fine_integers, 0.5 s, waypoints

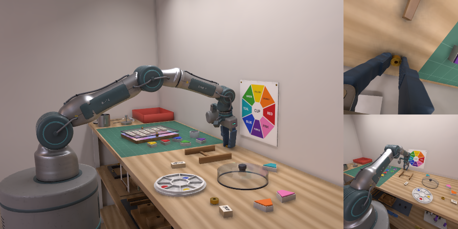R 809 -9 16, 16 14 -98, -2 99 14, 23. Base. Camera -107 -1209 414, 45 88 -16, 88 -46 -3
80918,-938,1595,-60,29700,2154,2324,0,0,0

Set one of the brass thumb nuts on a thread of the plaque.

80512,-413,4679,-2398,29318,1721,1501,9,-11,-1
